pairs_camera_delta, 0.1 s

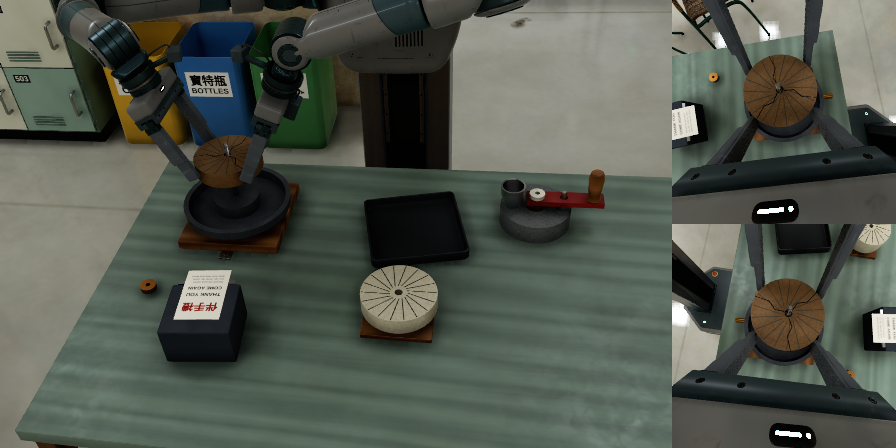R -258 -130 1434, 49 71 51, -18 66 -73, 101. L -153 -125 1413, -32 67 67, 17 -66 74, 102. Base. Camera 961, -9 -76 -65

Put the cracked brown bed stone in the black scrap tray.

R: position x=+7 y=-36 z=-33 rotation rx=-0.6 ry=+1.0 rz=-2.0 grip=-3 | L: position x=-15 y=-40 z=-30 rotation rx=+0.5 ry=-1.7 rz=+2.1 grip=-3 | base forward=+0 left=+0 turn_left=+0.0
